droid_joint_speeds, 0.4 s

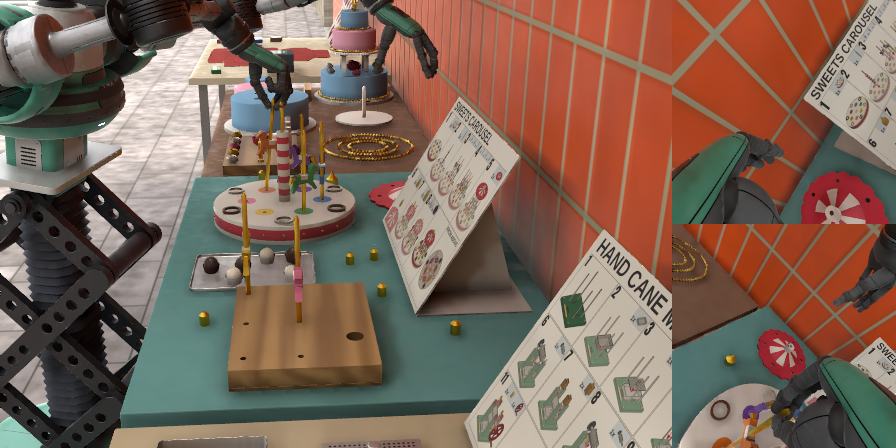R joints 114 -2 -95 99 71 -72 78, 385 207 198, 0 0 -100, 88 48 0, 0, tips 16 43 122, 22 58 126, 6 58 125, -10 40 66, -22 39 60. L joints 98 49 -73 71 -101 72 -170, 656 298 260, -1 0 -100, -98 20 1, 96, tips 15 12 123, 21 -106 124, 4 -106 125, -13 -107 122, -28 -104 102. Torso joints 256. Base. Camera 858 -1389 573, -19 91 -37, 98 20 -1

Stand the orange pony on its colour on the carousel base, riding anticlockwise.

[0.01, 0.01, 0.00, 0.04, -0.02, -0.01, 0.03, 1.00, 0.000, 0.000, 0.000, 0.000, 0.000, 0.000, 0.000, 0.000, 0.000, 0.000, 0.000, 0.000, 0.000, 0.000, 0.000, 0.00, 0.00, 0.00, 0.00, 0.00, 0.00, 0.00, 0.00, 0.000, 0.000, 0.000, 0.000, 0.000, 0.000, 0.000, 0.000, 0.000, 0.000, 0.000, 0.000, 0.000, 0.000, 0.000, 0.000, 0.000, 0.000, 0.000]
